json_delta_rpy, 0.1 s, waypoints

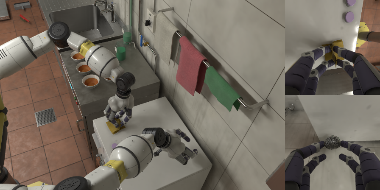R 1088 -180 978, 67 11 -74, -16 99 0, 56, tips 30 -41 235, 29 41 235, -29 39 234, -29 -39 234. L 750 154 898, -18 -4 -98, -97 -16 18, 0, tips 29 13 236, 29 -13 236, -29 0 232, -29 25 233. Camera 607 -862 2262, 19 65 -74, 97 -24 4

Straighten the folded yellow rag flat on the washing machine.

{"right": {"position": {"x": 0.0, "y": -0.1, "z": 0.6}, "grip": 0.20, "thumb": {"thumb_x": 0.0, "thumb_y": 2.3, "thumb_z": -0.7}, "index": {"index_x": 0.0, "index_y": -3.5, "index_z": -0.9}, "middle": {"middle_x": 0.0, "middle_y": 0.2, "middle_z": 0.0}, "ring": {"ring_x": 0.0, "ring_y": -0.2, "ring_z": 0.0}}, "left": {"position": {"x": -0.4, "y": 0.0, "z": -0.1}, "rotation": {"roll": 0.0, "pitch": 0.2, "yaw": 0.0}, "thumb": {"thumb_x": 0.0, "thumb_y": -26.0, "thumb_z": -12.5}, "index": {"index_x": 0.0, "index_y": 36.5, "index_z": -18.5}, "middle": {"middle_x": 0.0, "middle_y": 24.6, "middle_z": -13.5}, "ring": {"ring_x": 0.0, "ring_y": -25.5, "ring_z": -10.5}}}
